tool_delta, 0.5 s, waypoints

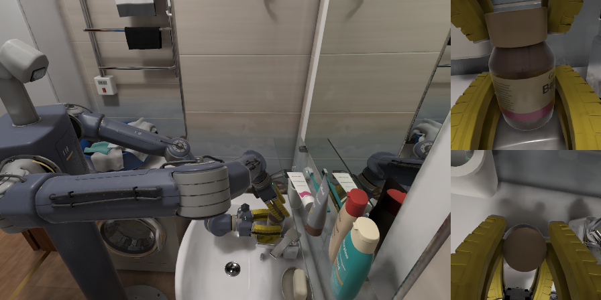R 204 642 632, 53 85 0, 0 0 -100, 46. L 198 716 632, 100 0 -1, -1 -1 -100, 60. Camera 1642, -1 52 86, 100 1 0

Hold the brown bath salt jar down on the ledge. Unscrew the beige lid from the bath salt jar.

R499493499530500453512 L498500500500500500484
